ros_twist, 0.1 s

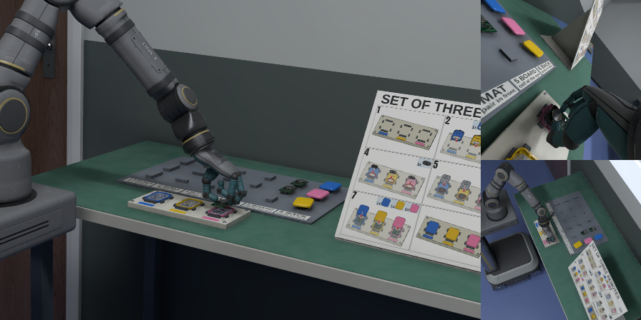R 327 -334 22, 0 0 -100, 0 -100 0, 12, tips 14 22 91, 15 55 92, 5 38 54. Base. Camera -993 -1041 503, 86 44 -25, 47 -88 6

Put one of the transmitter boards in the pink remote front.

twist: {linear: {x: 0.001, y: 0.003, z: -0.020}, angular: {x: 0.00, y: 0.00, z: 0.00}}
gripper: {position: 0.000}
thumb: {thumb_x: 0.000, thumb_y: 0.000, thumb_z: 0.000}
index: {index_x: 0.000, index_y: 0.000, index_z: 0.000}
middle: {middle_x: 0.000, middle_y: 0.000, middle_z: 0.000}
cmd_vel: {linear: {x: 0.000, y: 0.000}, angular: {z: 0.00}}
